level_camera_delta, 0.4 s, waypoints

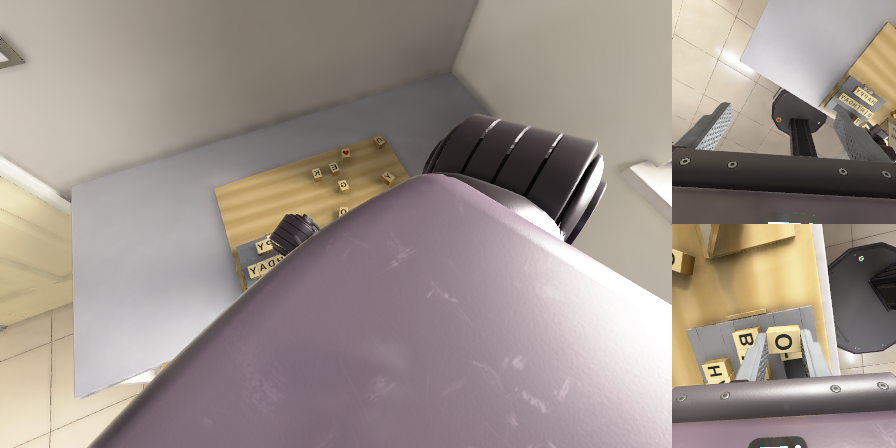R -38 681 238, 19 97 13, 28 7 -96, 33. L -500 217 104, 0 100 0, 64 0 77, 110. Base. Head -50 64. Camera 759, 0 90 44, 100 0 0

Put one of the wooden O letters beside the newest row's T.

R456505475505487503487 L499500500500500500500 B500500500 E501500
